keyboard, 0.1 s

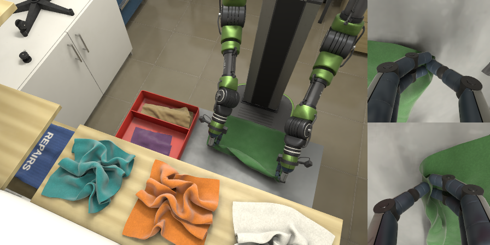R 50 1134 511, -8 98 -19, 49 21 84, 0, tips 0 -7 143, 12 8 145, -12 8 145. L 309 1122 346, -10 96 -25, -26 -27 -93, 0, tips 0 5 143, 12 -4 145, -12 -7 146. Base. Camera 1183, -7 88 48, 100 8 0

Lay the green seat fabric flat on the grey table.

R> a1 f2 s2 k1 q1 j1 L> a2 f6 s6 j1
